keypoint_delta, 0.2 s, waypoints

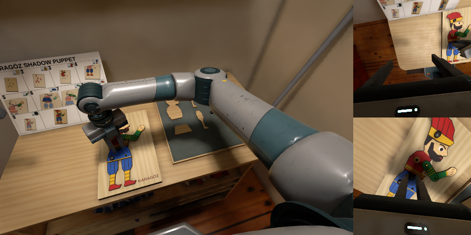R -231 562 334, 0 100 0, 75 0 66, 24. L -522 308 265, 0 100 0, 96 0 28, 128. Base. Head -16 49. Camera 604, 0 75 66, 100 0 0

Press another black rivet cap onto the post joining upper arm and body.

R505470505504500503496500497 L500500501500501499500501499 B500500500
